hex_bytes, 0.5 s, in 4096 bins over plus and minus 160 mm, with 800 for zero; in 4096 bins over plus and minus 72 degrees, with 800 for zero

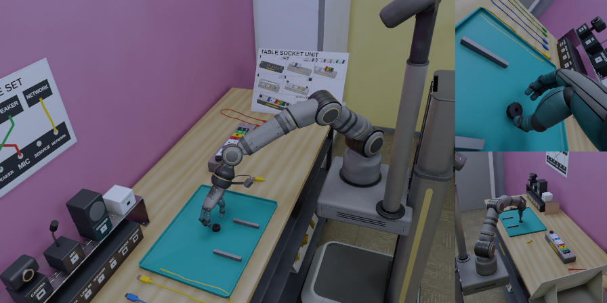R -122 851 889, 0 100 0, -74 0 -67, 38, tips 12 14 104, 20 64 105, 6 65 105. Base. Camera 900, -5 56 83, 100 10 0

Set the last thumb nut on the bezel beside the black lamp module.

7F87FE96F8037FC918877800800800800800800800800800800800800
